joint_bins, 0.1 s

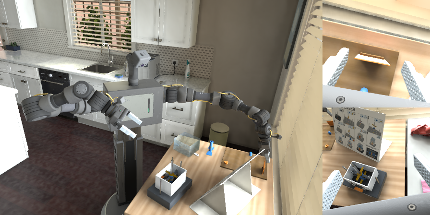R joints 113 49 -75 122 -56 9 -60, 506 -120 490, 41 71 -58, 86 -50 0, 110. L joints 91 63 -108 46 -60 2 -59, 545 755 133, 25 24 -94, 69 -72 0, 82. Torso joints 814. Base. Camera 1372 -379 1016, -83 36 -42, 38 92 4

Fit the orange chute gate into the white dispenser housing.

128 128 128 128 128 128 128 255 125 128 128 129 131 128 128 190 128 128 128 128
